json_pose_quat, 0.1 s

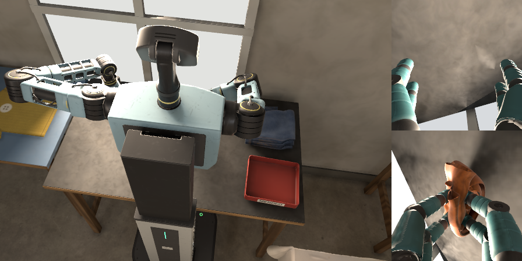R 355 -7 839, 50 -19 -85, -79 31 -53, 3, tips 19 -10 132, 19 9 132, -19 9 132, -19 -10 133. L 327 304 931, 0 0 -100, 41 91 0, 112, tips 19 66 131, 19 -66 131, -19 -66 131, -19 66 131. Base. Camera -549 -138 2048, 57 6 -82, 13 -99 2
{"right": {"position": [0.355, -0.007, 0.839], "rotation": [0.158, -0.543, 0.793, -0.225], "gripper": 0.003, "thumb": [0.019, -0.010, 0.132], "index": [0.019, 0.009, 0.132], "middle": [-0.019, 0.009, 0.132], "ring": [-0.019, -0.010, 0.133]}, "left": {"position": [0.327, 0.304, 0.931], "rotation": [0.001, 0.211, 0.977, -0.002], "gripper": 0.112, "thumb": [0.019, 0.066, 0.131], "index": [0.019, -0.066, 0.131], "middle": [-0.019, -0.066, 0.131], "ring": [-0.019, 0.066, 0.131]}, "base": [0.000, 0.000, 0.000]}

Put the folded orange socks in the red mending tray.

{"right": {"position": [0.354, -0.024, 0.864], "rotation": [0.174, -0.575, 0.765, -0.233], "gripper": 0.000, "thumb": [0.019, 0.004, 0.125], "index": [0.019, -0.011, 0.122], "middle": [-0.019, -0.009, 0.122], "ring": [-0.019, 0.012, 0.122]}, "left": {"thumb": [0.019, 0.066, 0.132], "ring": [-0.019, 0.066, 0.132]}}
